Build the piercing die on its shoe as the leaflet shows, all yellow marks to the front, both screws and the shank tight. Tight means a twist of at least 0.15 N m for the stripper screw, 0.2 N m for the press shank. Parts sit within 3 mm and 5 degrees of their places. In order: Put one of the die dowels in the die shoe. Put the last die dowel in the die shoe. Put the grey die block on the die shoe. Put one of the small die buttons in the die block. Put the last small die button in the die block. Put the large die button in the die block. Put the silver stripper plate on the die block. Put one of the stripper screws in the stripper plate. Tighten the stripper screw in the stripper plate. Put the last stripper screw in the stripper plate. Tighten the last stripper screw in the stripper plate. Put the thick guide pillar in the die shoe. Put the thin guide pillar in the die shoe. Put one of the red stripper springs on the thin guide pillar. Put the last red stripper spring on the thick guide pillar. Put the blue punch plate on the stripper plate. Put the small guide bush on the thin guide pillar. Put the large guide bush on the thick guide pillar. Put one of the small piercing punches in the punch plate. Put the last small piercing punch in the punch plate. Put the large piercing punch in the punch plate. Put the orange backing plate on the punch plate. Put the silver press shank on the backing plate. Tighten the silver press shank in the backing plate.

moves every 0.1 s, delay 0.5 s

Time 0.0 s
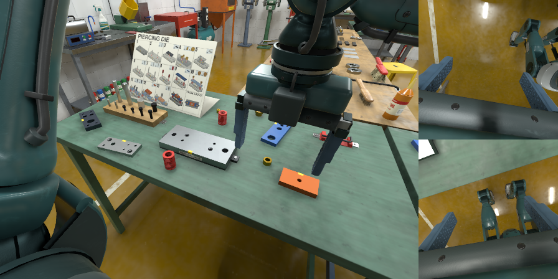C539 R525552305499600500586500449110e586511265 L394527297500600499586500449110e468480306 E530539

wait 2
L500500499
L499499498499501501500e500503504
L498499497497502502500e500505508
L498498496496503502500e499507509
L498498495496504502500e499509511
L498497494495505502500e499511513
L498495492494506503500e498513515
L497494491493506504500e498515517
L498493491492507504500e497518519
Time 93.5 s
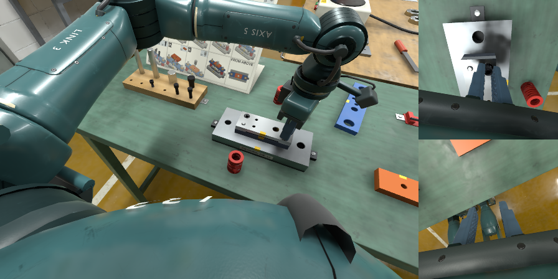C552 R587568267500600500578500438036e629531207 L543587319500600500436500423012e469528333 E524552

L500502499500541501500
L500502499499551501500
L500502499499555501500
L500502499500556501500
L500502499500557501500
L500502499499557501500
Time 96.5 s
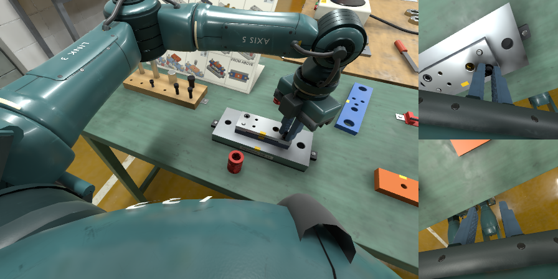C552 R587568267500600500578500438036e629531207 L543587319501600500527500404012e469534334 E524552

hold
hold
hold
L500500500500500500511
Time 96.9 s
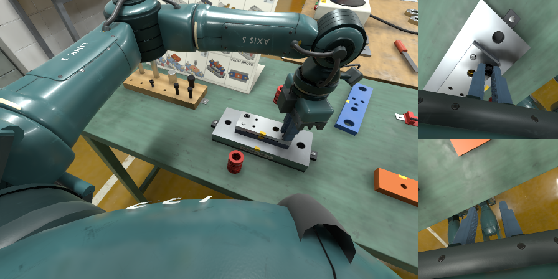C552 R587568266500600500578500438036e629530207 L543587319501600500504500400012e469534334 E524552

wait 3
L500500500500499500500
L500500500500490500500
L500501499500476500500
L500501499499462500500
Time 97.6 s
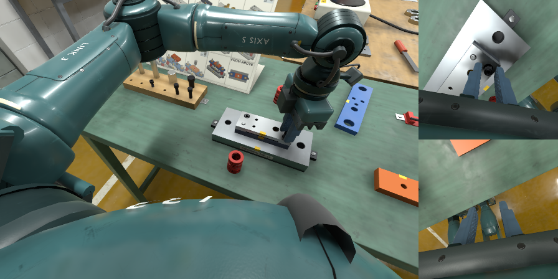C552 R587568267500600500578500438036e629531207 L543587319501600500504500400023e469534334 E524552

L500499499499450500500
L500498500500444499500
L500499500501443499500
L500499500500444499500
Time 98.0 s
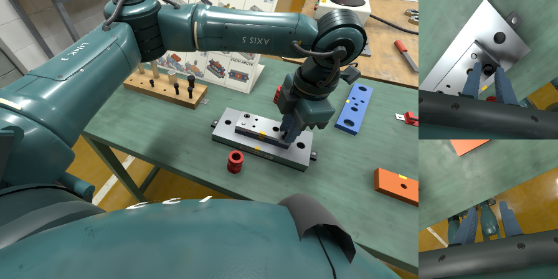C552 R587568267500600500578500438036e629531207 L543587319501600500522500402023e469534334 E524552

L500499500500444499500
L500499500500443499500
L500499500500443499500
L500499500500443499500
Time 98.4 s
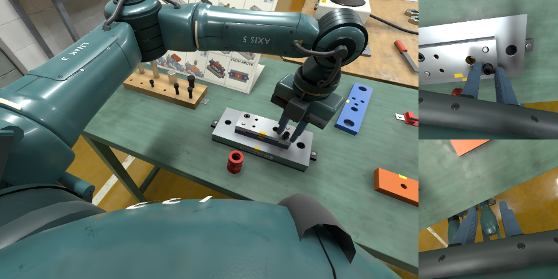C552 R587568267500600500578500438036e629531207 L543587319500600500586500448023e470534334 E524552

L500500500500443499500
L500500500500444499500e499496500
L500500500500444499500
L500500500500443499500
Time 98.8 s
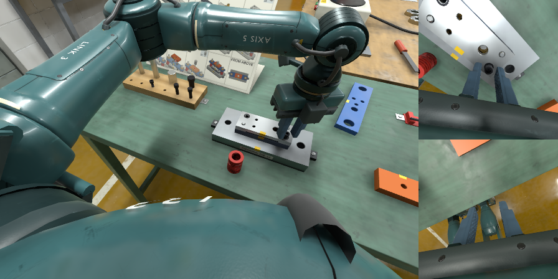C552 R587568267500600500578500438036e629531207 L543586319500600500595499532023e470534334 E524552

L500500500500443499500
L500500500500443499500
L500500500500443499500
L500500500500443499500
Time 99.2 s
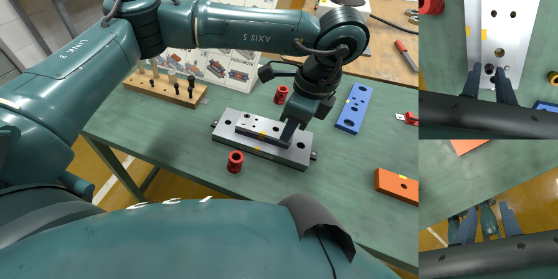C552 R587568266500600500578500438036e629531207 L543586319500600500538499593023e470532334 E524552

L500500500500443499500
L500500500500444499500
L500500500500444499500e502494499
L500500500500443499500
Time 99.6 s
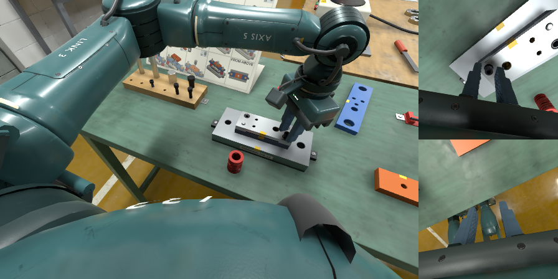C552 R587568267500600500578500438036e629531207 L543586319500600500453500588023e470532334 E524552

L500500500500443499500
L500500500500443499500
L500500500500444500500
L500500500499452500500
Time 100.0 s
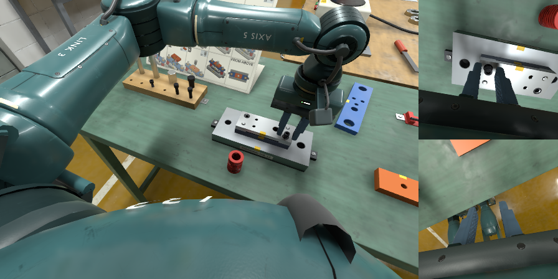C552 R587568266500600500578500438036e629530207 L543586319500600500402500522023e470531334 E524552

L500500500500463499477
L500500500500478499500
hold
hold
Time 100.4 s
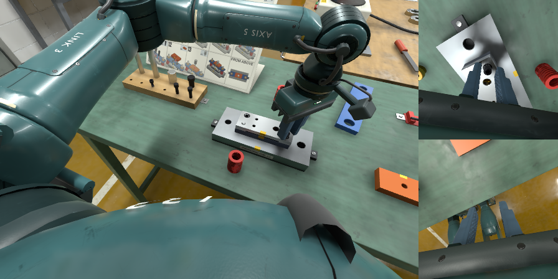C552 R587568267500600500578500438036e629530207 L543586319500600500420500440023e470529333 E524552

hold
hold
L499500499500514501500
L499500499500529501500
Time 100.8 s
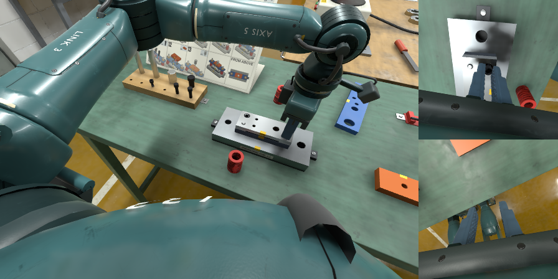C552 R587568266500600500578500438036e629530207 L543586319501600500447500415011e469529333 E524552

L499500499500542501500
L499500499500552501500
L500500499500557501500
L500500499500558502500
L500500499500557502500
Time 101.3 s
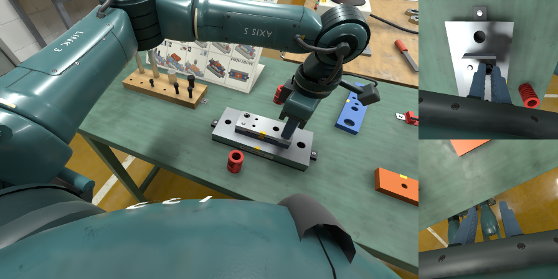C552 R587568266500600500578500438036e628530207 L543586319501600500430501428010e469529333 E524552

L500500499500557501500
L500500499500557501500
L500500499500557501500
L500500499500557501500
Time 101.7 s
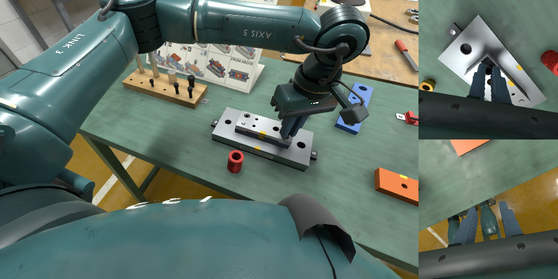C552 R587568266500600500578500438036e629530207 L543586319500600500400500502010e470530334 E524552

L501500499499557501500
L501500499499557501500
L501500498500557501500
L501500498500557501500
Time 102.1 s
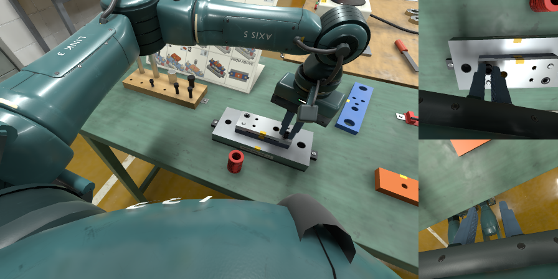C552 R587568266500600500578500438036e629530207 L543586319500600501437500578010e470531334 E524552

L501500498500557501500
L501500498499557501500
L501500498499557501500
L501500498499557501500
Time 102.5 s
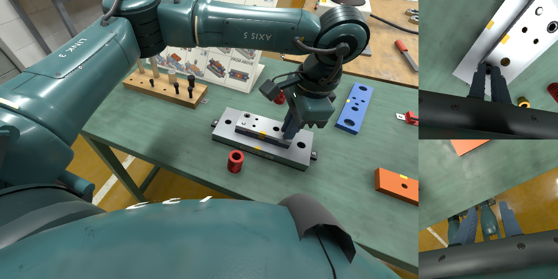C552 R587568266500600500578500438036e629530207 L543586319500600501519499598010e470532334 E524552

L500500498499557501500
L500500498499557501500
L500500497499557501500
L500500497499557501500
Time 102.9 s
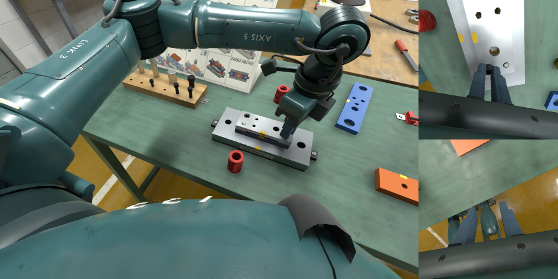C552 R587568266500600500578500438036e629530207 L543586319500600501587500549010e470533334 E524552

L500500498500558501500
L500500498500557502500
L500500498500555502500
L500500498499546501500
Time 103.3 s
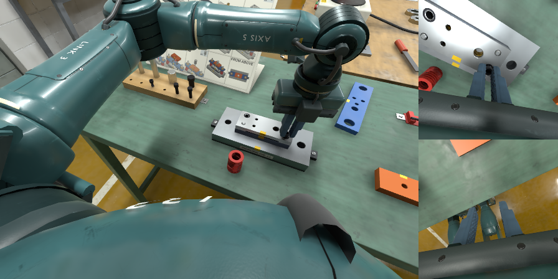C552 R587568266500600500578500438036e629530207 L543586319501600500594499466010e469534334 E524552

L500500498499535501500
L499500498500519501500
hold
hold
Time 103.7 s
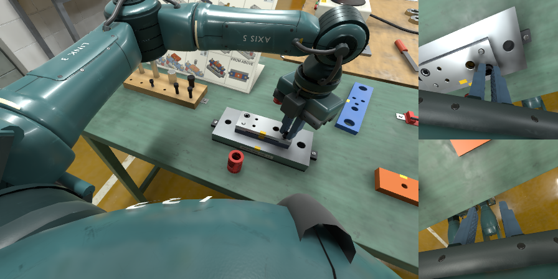C552 R587568266500600500578500438036e629530207 L543586319500600500535500406010e470534334 E524552

L500500500500500500500
hold
hold
hold
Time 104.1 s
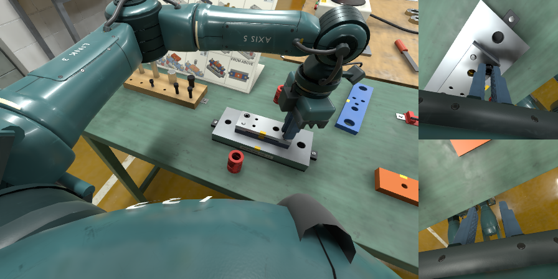C552 R587568266500600500578500438036e628530207 L543586319500600500503500400010e470535334 E524552

L500500500500500500512
hold
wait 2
L500500500500499500500
L500500499500489500500
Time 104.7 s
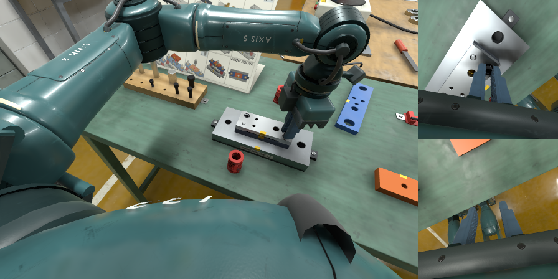C552 R587568266500600500578500438036e629530207 L543586319500600500503500400013e470535334 E524552

L499500498500476500500
L499500499500461499500
L500499500500450499500
L500499500500445499500
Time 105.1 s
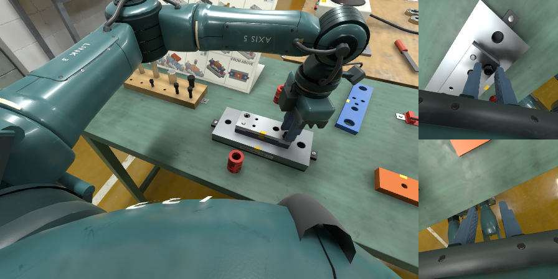C552 R587568266500600500578500438036e629530207 L543586319500600500503500400022e470535334 E524552

L500500500500443499500
L500500500500443499500
L500500500500443499500
L500500500500443499500
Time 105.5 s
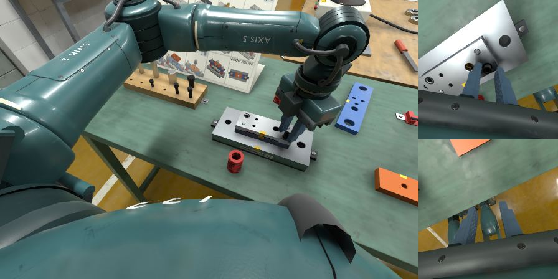C552 R587568267500600500578500438036e629530207 L543586319500600500555500417022e470535334 E524552

L500500500500443499500
L500500500500443499500
L500500500500443499500
L500500500500444499500
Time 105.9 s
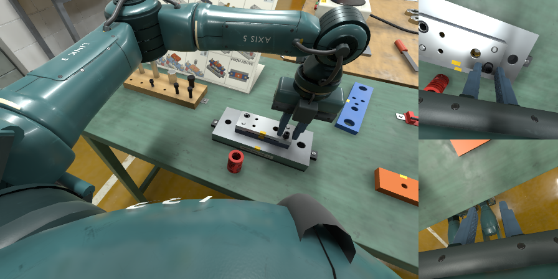C552 R587568266500600500578500438036e629530207 L543586319500600500599500488022e470534334 E524552

L500500500500443499500
L500500500500443499500e499495500
L500500500500443499500
L500500500500443499500
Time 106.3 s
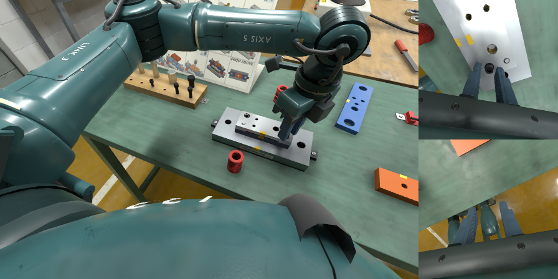C552 R587568267500600500578500438036e629530207 L543586319500600500573500568022e470534334 E524552

L500500500500443499500
L500500500500443499500
L500500500500443499500
L500500500500444500500
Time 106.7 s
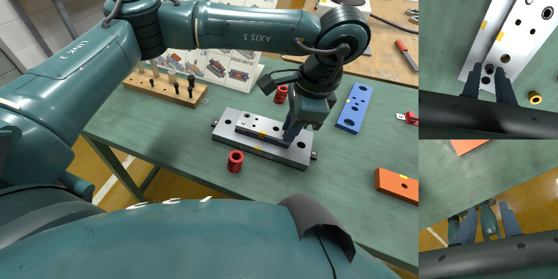C552 R587568266500600500578500438036e629530207 L543586319500600500495500600022e470533334 E524552

L500500500500443500500
L500500500500443499500
L500500500500443499500
L500500500500443499500
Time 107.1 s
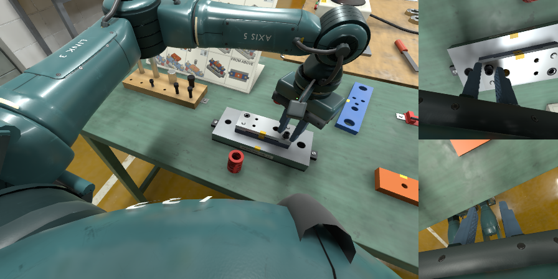C552 R587568267500600500578500438036e629530207 L543586319500600500420500561022e470533334 E524552

L500500500500444499500
L500500500500452500500
L500500500500463500478
L500500500500478500500
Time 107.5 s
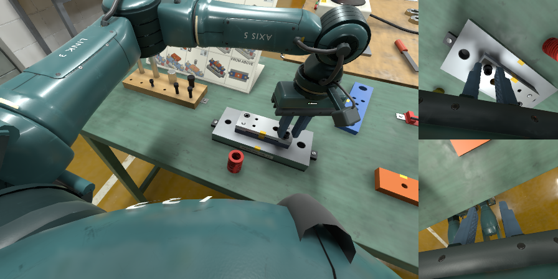C552 R587568267500600500578500438036e629530207 L543586319500600500402500478022e470532334 E524552

hold
hold
hold
hold
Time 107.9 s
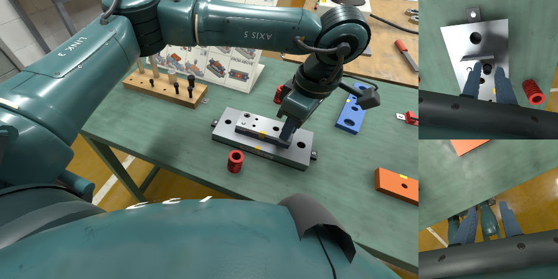C552 R587568266500600500578500438036e629530207 L543586319500600500441500419022e470532334 E524552

L499501498500514500500
L499501498500529501500
L499501498500543501500
L499501499500553501500
L499501499499557501500
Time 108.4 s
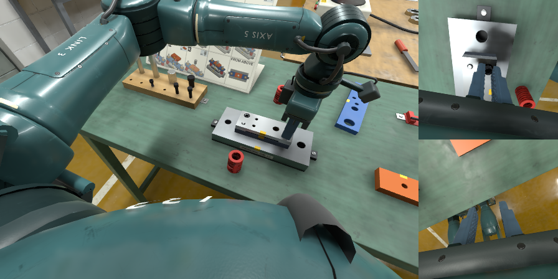C552 R587568266500600500578500438036e629530207 L543586319500600500447500415012e470531334 E524552

L499501499499558501500
L499501499500557501500
L500501499500557501500
L500501499500558502500
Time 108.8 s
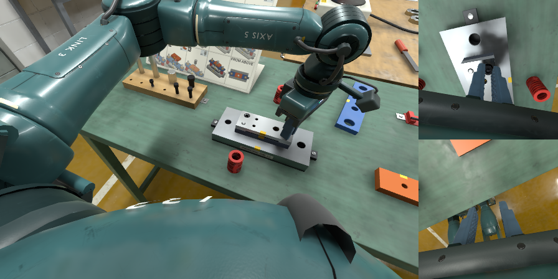C552 R587568266500600500578500438036e629530207 L543586319500600501414501450012e470532334 E524552

L500500499500558502500
L500500499500557501500
L501500499500557501500
L501500498500558501500
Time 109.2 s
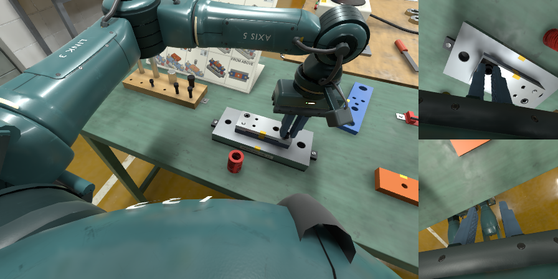C552 R587568266500600500578500438036e629530207 L543586319501600500406500534011e469533334 E524552

L501500498500558501500
L501500498500558501500
L501500498499557501500
L501500497499557501500
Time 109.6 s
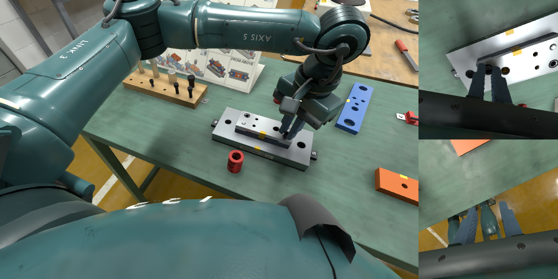C552 R587568266500600500578500438036e629530207 L543586319500600501465500594012e470533334 E524552

L501500497499558501500
L501500497499558501500
L500500497499558501500
L500500497499558501500
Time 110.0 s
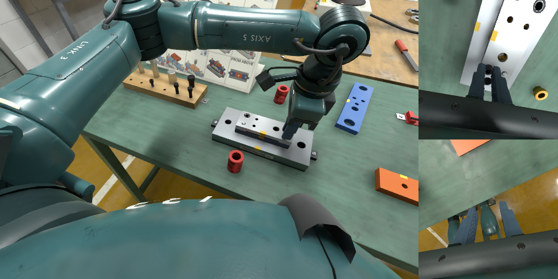C552 R587568266500600500578500438036e629530207 L543586319500600501549499587012e470534334 E524552

L500500497499558501500
L500500497499557501500
L500500497499557502500
L499500497499558502500
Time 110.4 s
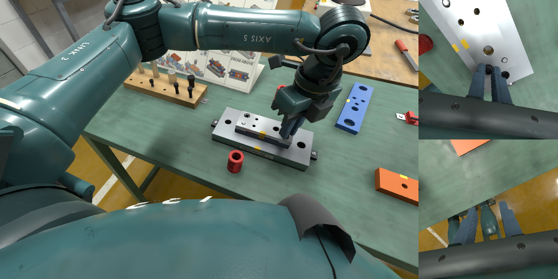C552 R587568266500600500578500438036e629530207 L543586319500600501598500519011e470534334 E524552

L500500497499556501500
L500500498500547501500
L500500498500535501500
L500500498499519501500
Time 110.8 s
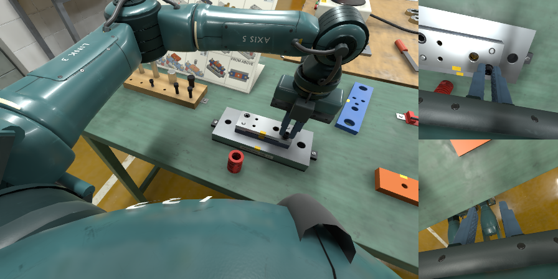C552 R587568266500600500578500438036e629530207 L543586319501600501578500438011e470535334 E524552

L500500498499507500500
hold
hold
L500500500500500500500
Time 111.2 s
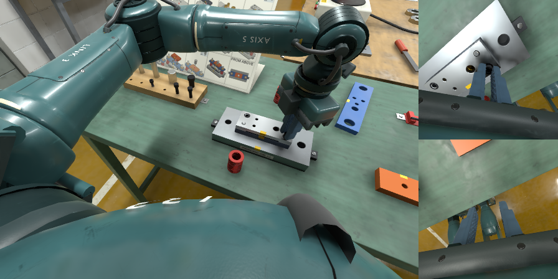C552 R587568266500600500578500438036e629530207 L543586319500600501514500401010e470535334 E524552

hold
hold
hold
L500500500500500500513
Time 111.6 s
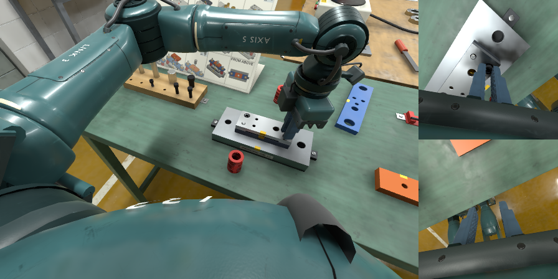C552 R587568267500600500578500438036e629530207 L543586319500600500503500400010e469535334 E524552

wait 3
L500500500500499500500
L500500499500489500500
L501500498500476500500
L501500498500462499500
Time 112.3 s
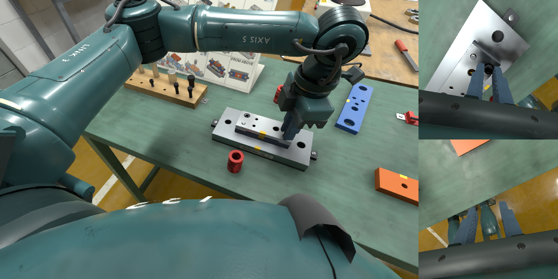C552 R587568266500600500578500438036e629530207 L543586319500600500502500400023e469535334 E524552

L500500499500450499500
L500500500500444499500
L500500500500443499500
L500500500500443499500
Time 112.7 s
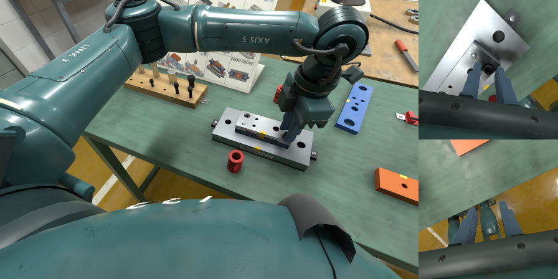C552 R587568266500600500578500438036e629530207 L543586319500600500515500401023e470535334 E524552

L500500500500443499500
L500500500500443499500
L500500500500443499500
L500500500500443499500
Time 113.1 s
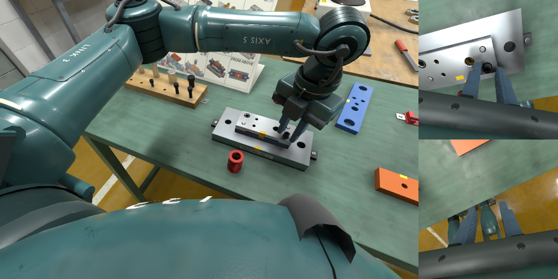C552 R587568266500600500578500438036e629530207 L543586319500600500579500439023e470535334 E524552

L500500500500443499500
L500500500500443499500
L500500500500443499500
L500500500500443499500
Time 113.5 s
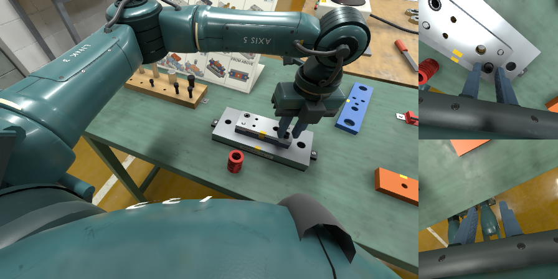C552 R587568266500600500578500438036e629530207 L543586319500600500598500521023e470535334 E524552

L500500500500443499500
L500500500500443499500e499495500
L500500500500443499500
L500500500500443499500
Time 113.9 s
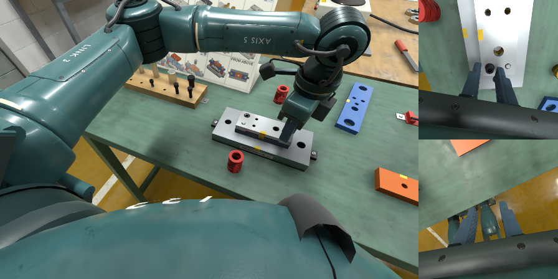C552 R587568266500600500578500438036e629530207 L543586319500600500547500588023e470535334 E524552

L500500500500443499500
L500500500500444500500
L500500500500443500500
L500500500500443499500
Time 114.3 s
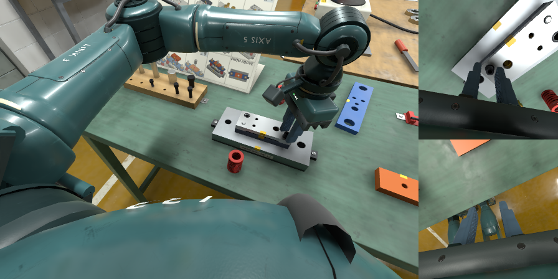C552 R587567266500600500578500438036e629530207 L543586319500600500463500593023e470534334 E524552

L500500500500443499500
L500500500500443499500
L500500500500444499500
L500500500500452500500
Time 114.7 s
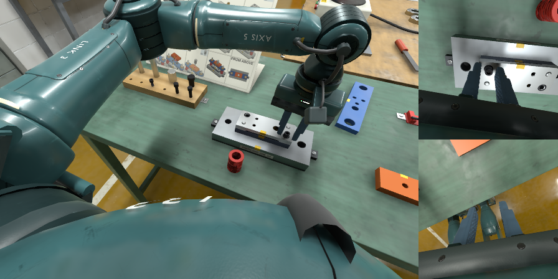C552 R587567266500600500578500438036e629530207 L543586319500600500405500532023e470533334 E524552

L500500500500463500477
L500500500500478500500
hold
hold
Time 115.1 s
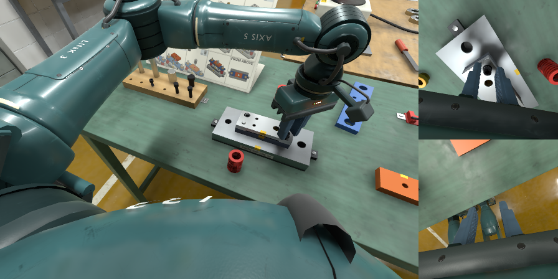C552 R587567266500600500578500438036e629530207 L543586319500600500414500448023e470533334 E524552

hold
hold
L499500498500514500500
L499500498500529501500
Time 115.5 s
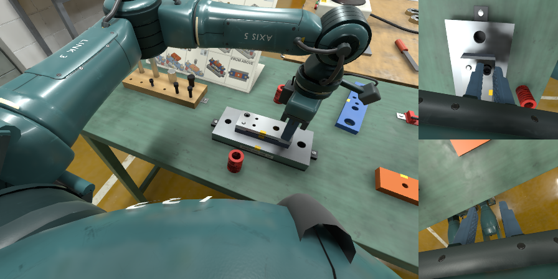C552 R587567266500600500578500438036e628530207 L543586319500600500447500415012e470533334 E524552

L499500498500542501500
L499500498500552501500
L499500499499558501500
L499500499499559502500
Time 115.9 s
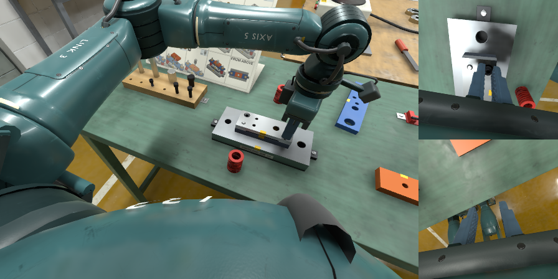C552 R587567266500600500578500438036e628530207 L543586319500600500441500420012e470533334 E524552

L500500499500558502500
L500500499500557501500
L500500499500557501500
L501500499500557501500
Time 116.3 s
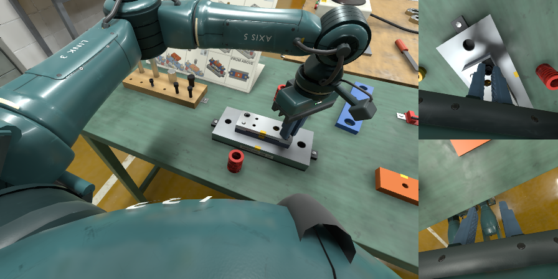C552 R587567266500600500578500438036e629530207 L543586319501600500402501480012e470533334 E524552

L501500499499557501500
L501500498499557501500
L501500498500557500500
L502500498500557500500
